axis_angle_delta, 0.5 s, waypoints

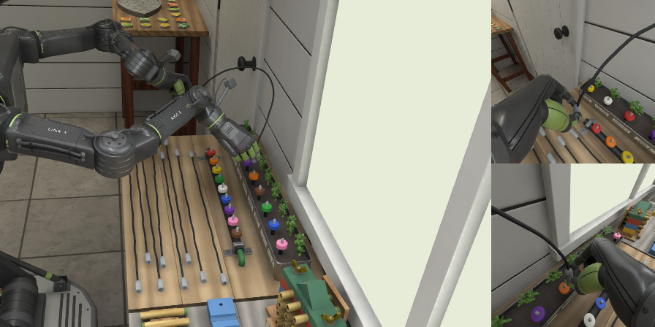R 714 -168 156, 52 21 -83, 45 -89 5, 1, tips 15 35 124, 16 58 126, 7 45 63, -10 43 56, -22 41 51. L 582 92 186, 53 -26 -81, -46 -89 -1, 2, tips 15 -35 124, 16 -60 125, 6 -45 63, -10 -43 56, -22 -42 51. Base. Camera 342 -1418 936, 23 82 -53, 97 -22 9

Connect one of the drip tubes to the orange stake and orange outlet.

right position: 1.6 0.3 -2.3; rotation: 0.69 -0.53 -0.49 6.4; gripper: 0.0; thumb: 0.2 2.0 -0.7; index: 0.3 -2.1 -0.9; middle: 0.0 0.0 0.0; ring: 0.0 0.0 0.0; little: 0.0 0.0 0.0
left position: 0.9 -0.2 -1.9; rotation: -0.74 -0.47 0.49 4.5; gripper: 0.0; thumb: 0.1 -0.7 -0.2; index: 0.1 0.7 -0.2; middle: 0.0 0.0 0.1; ring: 0.0 0.0 0.0; little: 0.0 0.0 0.0
base: 0.1 0.0 0.0
